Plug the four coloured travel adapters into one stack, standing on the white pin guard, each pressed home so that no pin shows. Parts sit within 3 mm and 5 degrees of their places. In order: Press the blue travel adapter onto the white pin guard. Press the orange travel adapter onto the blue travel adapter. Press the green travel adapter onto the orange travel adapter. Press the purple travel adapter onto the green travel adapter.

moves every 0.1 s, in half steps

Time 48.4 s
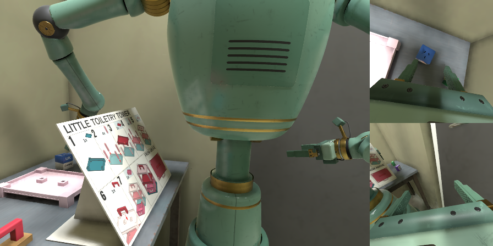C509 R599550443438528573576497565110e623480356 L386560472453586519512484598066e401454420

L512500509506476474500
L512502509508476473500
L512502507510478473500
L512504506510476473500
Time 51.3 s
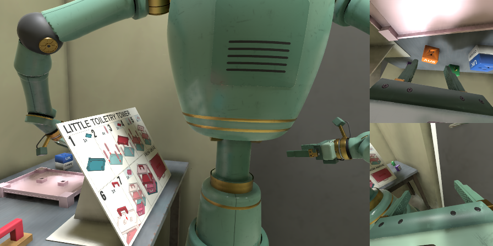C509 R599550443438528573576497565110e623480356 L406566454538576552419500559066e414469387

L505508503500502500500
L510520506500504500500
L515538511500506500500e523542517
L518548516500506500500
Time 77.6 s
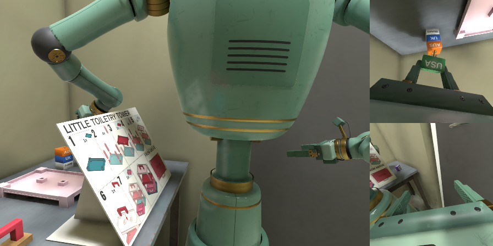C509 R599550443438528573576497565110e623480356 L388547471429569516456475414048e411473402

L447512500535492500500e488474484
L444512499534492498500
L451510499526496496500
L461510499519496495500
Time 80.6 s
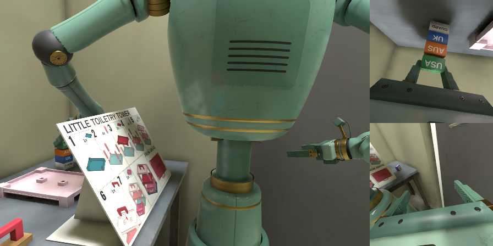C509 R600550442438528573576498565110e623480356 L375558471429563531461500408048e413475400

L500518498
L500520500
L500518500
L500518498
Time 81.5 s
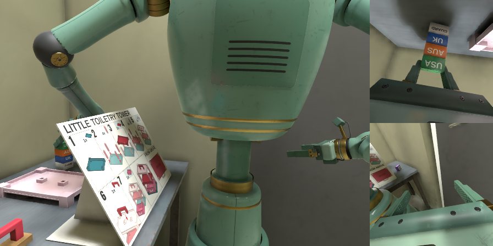C509 R599550443438528573576497565110e623480356 L374559471429564530461499408048e413476400

hold
hold
hold
L498500500
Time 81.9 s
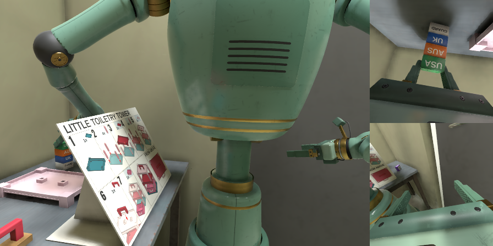C509 R599550443438528573576498565110e623480356 L375559471429564530460500408048e413476400

hold
hold
hold
L500500500
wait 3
L500500500500500500518
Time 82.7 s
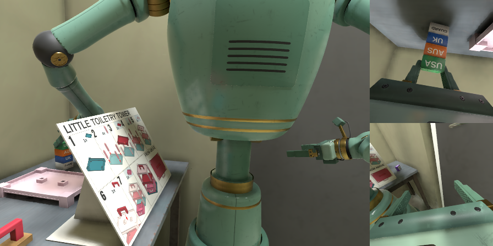C509 R599550443438528573576497565110e623480356 L374559471429564530460500408050e413476400

hold
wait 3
L502498500
L503498497
L507492496501498498500
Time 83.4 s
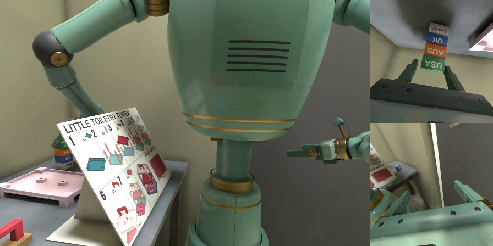C509 R599550443438528573576497565110e623480356 L375559471429564530460500408066e413476400

L515482494
L521470493500502500500
L527462494498504500500
L531464499498508500500
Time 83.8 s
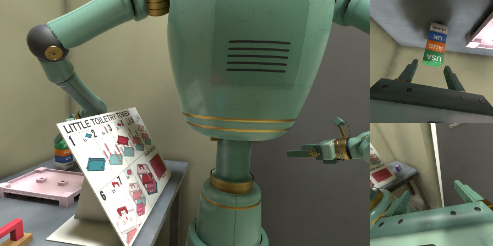C509 R599550443438528573576497565110e623480356 L379553469430565531460500408066e412472396

L530466507498514500500e482468494
L527472520498522499500
L528482530496530499500
L525488535496536499500
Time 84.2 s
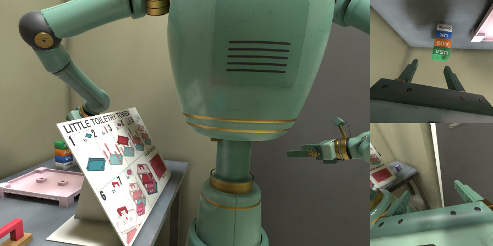C509 R599550443438528573576497565110e623480356 L386547473436566540446498416066e407465397

L523494536496538499500
L520500534496538499500
L518504535496536499500e483472531
L516510533496538501500e486478530
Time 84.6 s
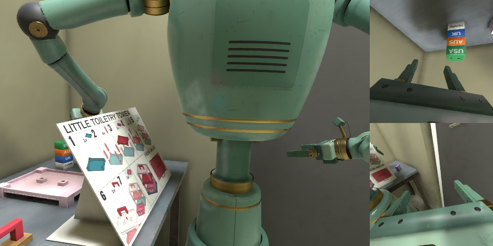C509 R599550443438528573576497565110e623480356 L391547481450568554424496435066e403458402

L514516532496538501500e491488525
L515522529496538499500e495498524
L517526527494538499500
L518530525492538502500
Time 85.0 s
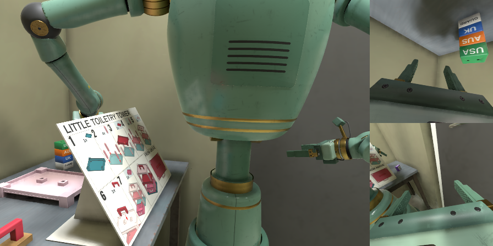C509 R599550443438528573576497565110e623480356 L394551488467569564409493460066e402457407

L522534524492536502500
L525536521490536500500
L527536520486536501500
L531532519484536502500
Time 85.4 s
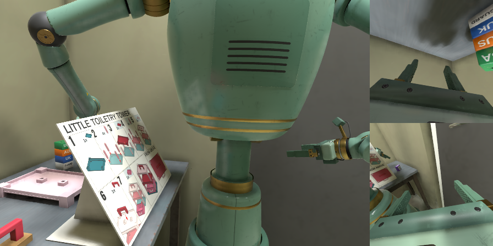C509 R599550442438528573576497565110e623480356 L399559492483574565401489487066e403462412

L537530516484534502500
L538526514482532502500
L540520511480532503500
L539512507479532505500
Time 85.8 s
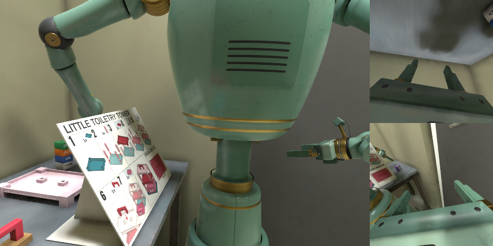C509 R599550443438528573576497565110e623480356 L407565496497582557402487513066e403461423

L540508505477530505500
L539504501475530506500
L538500497475530508500
L540498495475530508500
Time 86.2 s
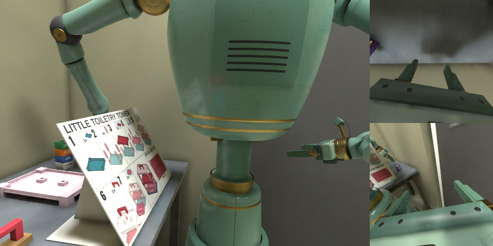C509 R599550443438528573576497565110e623480356 L415566496504591542408487537066e403455437

L543494492473528508500
L543492490474528510500
L546492487474528510500
L550492484472528511500
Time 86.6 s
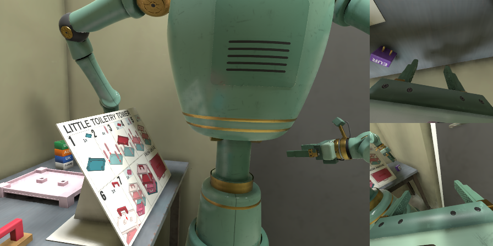C509 R599550443438528573576498565110e623480356 L424565494504597523419489557066e405451446

L556492483472528513500
L561496480475526514500
L566500476475524516500
L570502475475524516500e538514557
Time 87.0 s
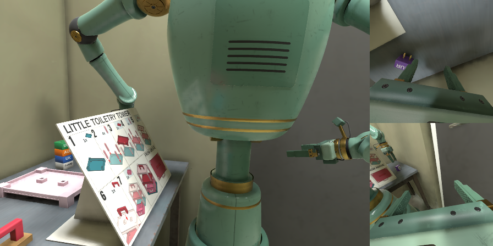C509 R599550443438528573576497565110e623480356 L437564490496600504433494574066e410452454

L570506475477522516500e545516561
L563506479483518514500
L553506481486514511500
L536504485489510507500
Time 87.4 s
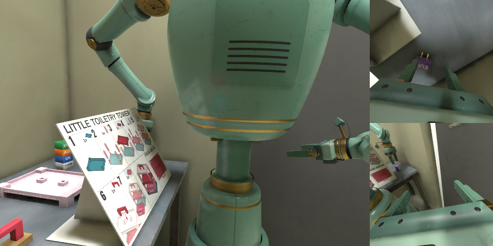C509 R599550443438528573576498565110e623480356 L451565485485599492444499583066e419456465

L519504492
L508502498498502500500
hold
hold
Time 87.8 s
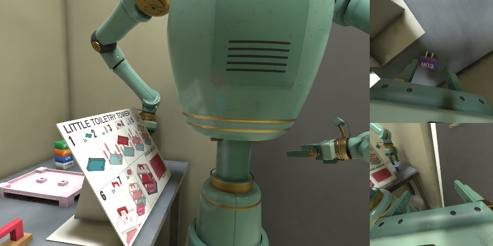C509 R599550443438528573576497565110e623480356 L453566484484598489446500584066e421457467

hold
hold
L503504497
L507510496499500502500
L514520497499502502500
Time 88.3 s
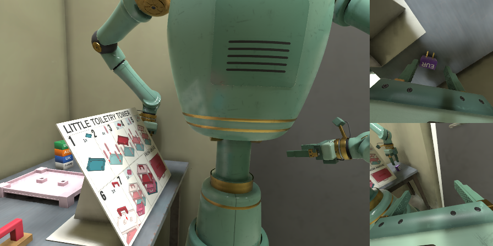C509 R599550443438528573576497565110e623480356 L454567484483598489446500584066e422458468

L516530496499504502500
L509540496
L503544497
L500540498
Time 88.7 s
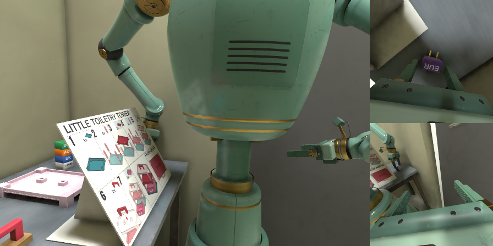C509 R599550443438529573576498565110e623480356 L456575483482598488448500585066e427464470

L498534499
L498522500
L500512500
hold
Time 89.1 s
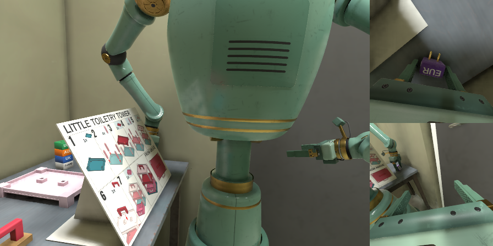C509 R599550443438528573576498565110e623480356 L456581483482598488448500585066e430468469

hold
L500500500500500500460
L500500500500500500460
L500498500500500500460
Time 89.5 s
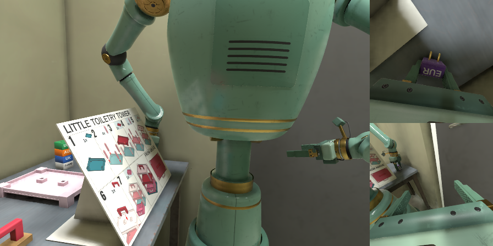C509 R599550443438528573576498565110e623480356 L456581483482598488448500585048e430468469

L500498500500500500490
L500500500500500500490
L500500500500500500490
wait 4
L500496498
L500492498
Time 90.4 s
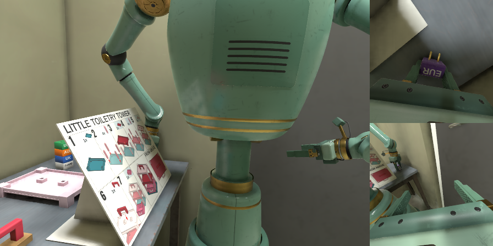C509 R599550443438528573576498565110e623480356 L456581483482598488448500585047e430468469

L496484499500502500500
L491476496498504500500
L483468490492510502500e477484489
L472466486489516505500e476484487
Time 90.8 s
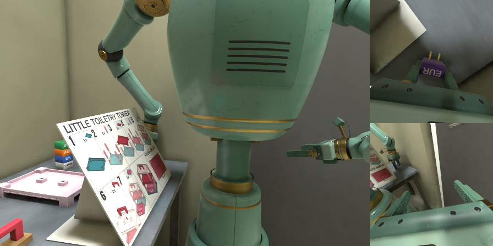C509 R599550443438528573576498565110e623480356 L454576482481597487451502587047e426465468

L459466481485520506500
L451470476481526507500
L447472474477528507500
L445472474477530507500e483486490
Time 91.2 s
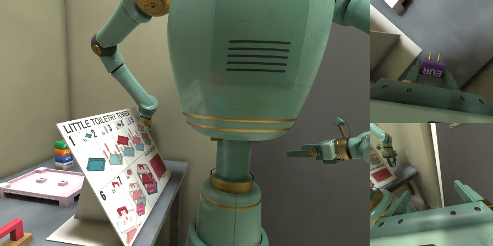C509 R599550443438528573576498565110e623480356 L444569477473594479468512594047e421460466

L447474475475530508500e481492482
L447474475475530506500
L447474477474528504500
L450474481474528504500
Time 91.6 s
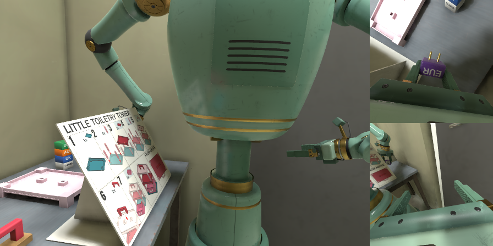C509 R599550443438528573576497565110e623480356 L432563472464588469489529595047e417457463

L453476482474528504500
L453476484474528504500e489498486
L453476484474528504500e488500484
L456476486474528502500
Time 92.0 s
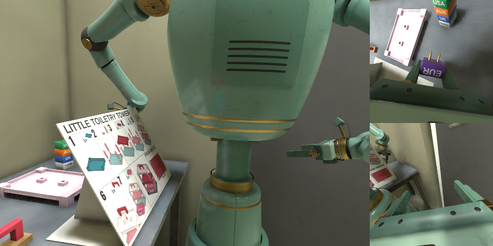C509 R599550443438528573576498565110e623480356 L422558469454580461508547588047e415456460

L456476488474528502500
L458478489474528502500
L461478491474526502500
L461478493472526503500
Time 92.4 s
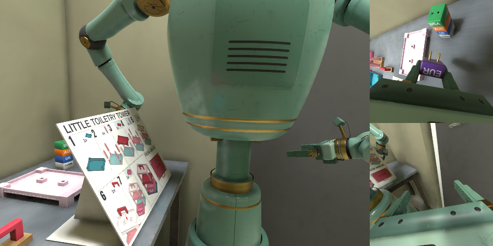C509 R599550443438528573576498565110e623480356 L412553466444571456524564573047e414455459

L462480495472526503500e499504494
L462480495471528501500e495506489
L464480494473526500500
L466482494473526500500
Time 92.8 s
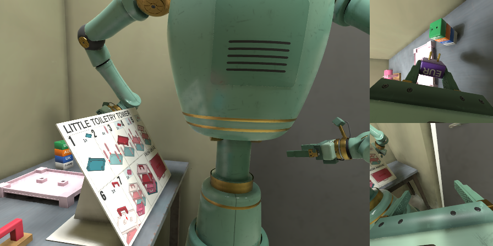C509 R599550443438528573576497565110e623480356 L404549465435561455537578551047e414456458

L466482496471526501500
L467484498472526503500
L467484498471526501500
L469484497471526501500
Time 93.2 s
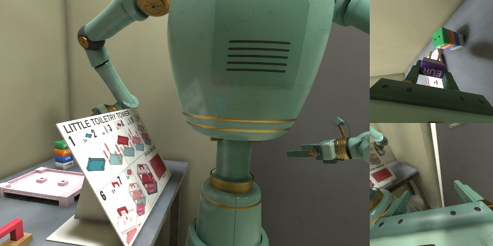C509 R599550443438528573576498565110e623480356 L397545464426551456544586525047e414456458

L471486499471526501500e495508487
L473486500473524500500
L471486499471524501500
L471488501471526501500
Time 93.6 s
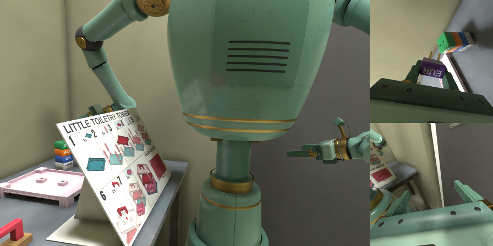C509 R599550443438528573576497565110e623480356 L390542464418542461546589497047e413457456

L473490500471526501500
L475490500471524501500
L475490500469524501500e494506485
L478490501471524501500e493510481
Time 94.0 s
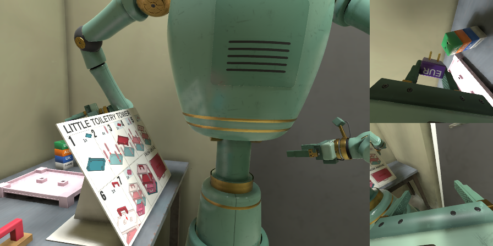C509 R599550443438528573576498565110e623480356 L384540464411533469543585469047e412458454

L478492501471524501500
L480492503471526501500
L480492503471526501500
L482494502471526501500
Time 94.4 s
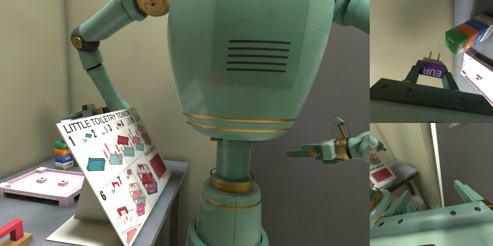C509 R599550443438528573576498565110e623480356 L380538465406527480534575444047e411459452

L484496504471526501500e492502481
L484496504471524501500
L486496503471524501500
L489496505471526501500
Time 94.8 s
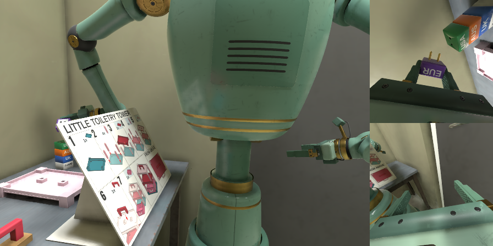C509 R599550443438528573576497565110e623480356 L376537466403523492521561423047e409459449

L489498507471526501500e491500479
L491500506472526503500
L494502508474526502500
L494502510474528502500e492500483
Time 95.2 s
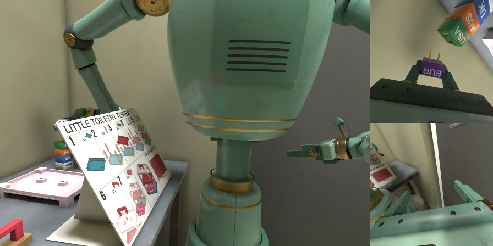C509 R599550442438528573576497565110e623480356 L374538467403521507503542409047e408459446

L494502510474528502500e492500483
L496506507474526504500e496498491
L496508509475526506500
L498510509473528506500e497504488
